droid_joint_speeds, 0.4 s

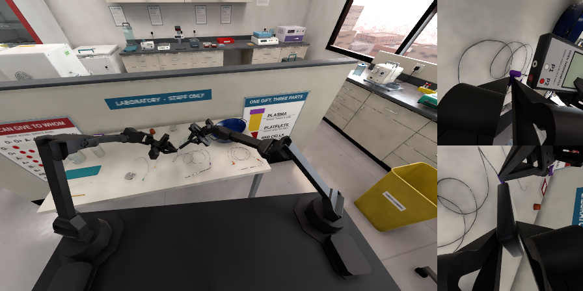R joints 48 53 44 22 33 56, 516 102 929, 36 71 -61, 18 59 79, 17. L joints 17 28 101 64 52 165, 480 194 879, 5 -76 -65, 16 -64 75, 4. Camera -126 -7 1509, 70 -6 -71, -9 -100 0

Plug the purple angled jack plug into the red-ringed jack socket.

[0.00, 0.00, 0.00, 0.00, 0.00, 0.00, 0.80, 0.00, -0.02, 0.00, -0.02, 0.00, 0.02, 1.00]
